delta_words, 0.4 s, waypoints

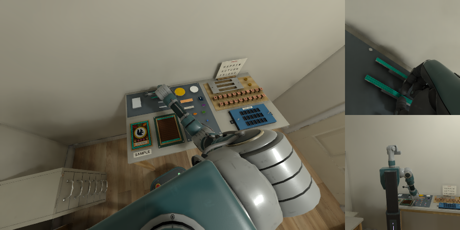R -82 661 527, -2 99 10, -15 -10 98, 0, tips 18 35 106, 19 54 107, 7 44 71, -10 40 63, -22 39 57. Base. Head -28 60. Camera 667, 0 87 49, 100 0 0

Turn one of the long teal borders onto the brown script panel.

R right 1 up 8t500503499i500498499m500500496r500501497l500501498 B500500500
